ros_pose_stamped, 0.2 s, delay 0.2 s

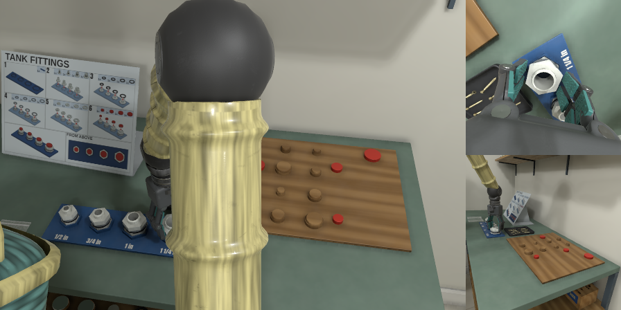R 596 -20 57, 0 1 -100, -69 73 1, 67. Base. Camera -39 -262 869, 73 11 -67, 14 -99 -1
pose: {position: {x: 0.5962, y: -0.0196, z: 0.0571}, orientation: {x: 0.370, y: -0.929, z: -0.004, w: 0.001}}
gripper: {position: 0.0672}
base: {forward: 0.0000, left: 0.0000, turn_left: 0.000}

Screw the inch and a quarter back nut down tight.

pose: {position: {x: 0.5954, y: -0.0197, z: 0.0564}, orientation: {x: 0.461, y: -0.887, z: 0.000, w: 0.003}}
gripper: {position: 0.0727}
base: {forward: 0.0001, left: 0.0000, turn_left: 0.000}
